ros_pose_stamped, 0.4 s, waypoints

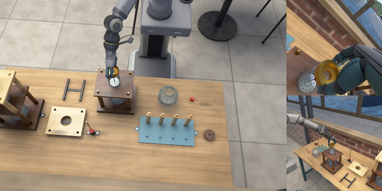R 533 -208 311, 0 0 -100, 99 -17 0, 52, tips 12 5 105, 17 69 105, 3 69 105. Base. Camera 1095 -57 1206, -45 0 -90, -6 100 3
pose: {position: {x: 0.5330, y: -0.2078, z: 0.3105}, orientation: {x: 0.765, y: 0.644, z: 0.000, w: 0.001}}
gripper: {position: 0.0516}
thumb: {thumb_x: 0.0123, thumb_y: 0.0050, thumb_z: 0.1048}
index: {index_x: 0.0172, index_y: 0.0691, index_z: 0.1052}
middle: {middle_x: 0.0030, middle_y: 0.0692, middle_z: 0.1054}
base: {forward: 0.0000, left: 0.0000, turn_left: 0.000}

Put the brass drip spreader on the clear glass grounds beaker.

pose: {position: {x: 0.5338, y: -0.2083, z: 0.3068}, orientation: {x: 0.766, y: 0.643, z: -0.002, w: 0.000}}
gripper: {position: 0.0368}
thumb: {thumb_x: 0.0129, thumb_y: 0.0260, thumb_z: 0.1028}
index: {index_x: 0.0169, index_y: 0.0551, index_z: 0.1035}
middle: {middle_x: 0.0033, middle_y: 0.0614, middle_z: 0.1041}
